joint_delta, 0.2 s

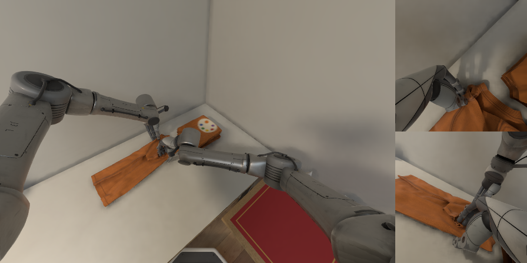R joints 49 16 -71 90 35 -46 44, 578 167 25, -13 24 -96, 71 70 8, 38, tips 14 24 134, 25 78 135, 7 77 135, -11 78 131. L joints 82 43 -111 81 83 -51 91, 703 225 32, -39 -21 -90, -77 -46 44, 0, tips 17 -42 135, 25 -58 137, 6 -57 136, -11 -51 132. Torso joints 752. Base. Head 0 46. Camera 137 1 671, 69 0 -72, 0 -100 0

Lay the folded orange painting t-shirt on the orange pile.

R498500500500493501500501t500500500i500501500m500500500r500500500 Lt502482493i498512496m500506497r500500500 B500500500
